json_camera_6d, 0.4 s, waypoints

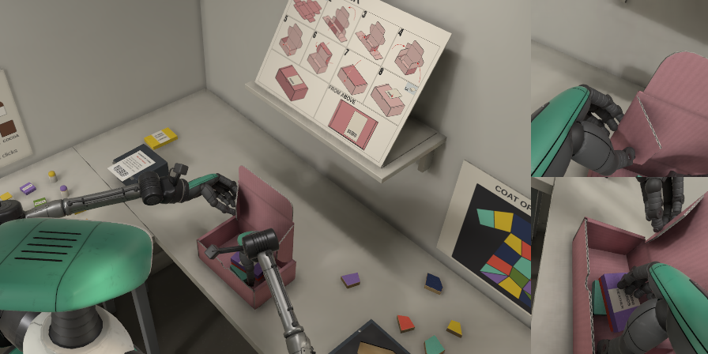R -42 219 1404, 1 75 66, -18 -65 74, 75, tips 15 2 124, 21 92 125, 4 92 125, -12 93 121, -28 94 107. L -76 67 1459, 79 59 18, -33 65 -69, 32, tips 14 -22 124, 21 -70 126, 3 -67 126, -13 -63 122, -28 -69 109. Base. Camera 1972, 0 -74 -68
{"right": {"position": [-0.042, 0.219, 1.404], "rotation": [-0.984, 0.124, -0.127, -0.177, -0.648, 0.741], "gripper": 0.075, "thumb": [0.015, 0.002, 0.124], "index": [0.021, 0.092, 0.125], "middle": [0.004, 0.092, 0.125], "ring": [-0.012, 0.093, 0.121], "little": [-0.028, 0.094, 0.107]}, "left": {"position": [-0.076, 0.067, 1.459], "rotation": [0.520, -0.486, -0.703, -0.329, 0.645, -0.689], "gripper": 0.032, "thumb": [0.014, -0.022, 0.124], "index": [0.021, -0.070, 0.126], "middle": [0.003, -0.067, 0.126], "ring": [-0.013, -0.063, 0.122], "little": [-0.028, -0.069, 0.109]}, "base": [0.000, 0.000, 0.000]}

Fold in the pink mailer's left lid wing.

{"right": {"position": [-0.041, 0.229, 1.411], "rotation": [-0.985, 0.110, -0.132, -0.172, -0.616, 0.769], "gripper": 0.080, "thumb": [0.015, 0.002, 0.125], "index": [0.020, 0.093, 0.125], "middle": [0.004, 0.103, 0.127], "ring": [-0.012, 0.093, 0.121], "little": [-0.028, 0.094, 0.107]}, "left": {"position": [-0.062, 0.072, 1.456], "rotation": [0.514, -0.492, -0.703, -0.328, 0.644, -0.691], "gripper": 0.016, "thumb": [0.015, -0.029, 0.124], "index": [0.021, -0.071, 0.126], "middle": [0.004, -0.066, 0.125], "ring": [-0.013, -0.053, 0.122], "little": [-0.028, -0.060, 0.109]}, "base": [0.000, 0.000, 0.000]}
